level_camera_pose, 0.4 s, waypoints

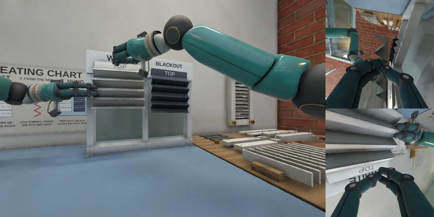R -152 -167 433, -81 5 59, -58 3 -81, 0, tips 0 -4 144, 12 5 145, -12 4 147. L -242 -60 432, 99 -6 14, -13 14 98, 0, tips 0 1 143, 12 -4 144, -12 -3 145. Base. Head 0 0. Camera 983, 0 0 100, 100 0 0
R462458358419505559442503419000t500500500i500500500m500500500 L440485358599494514487514598000t500500500i500500500m500500500 B500500500 E500500

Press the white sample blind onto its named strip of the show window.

R461458359419505558442499419000t500501499m500498499 L439485358599494514487514598001t500474480i500521487m500525484
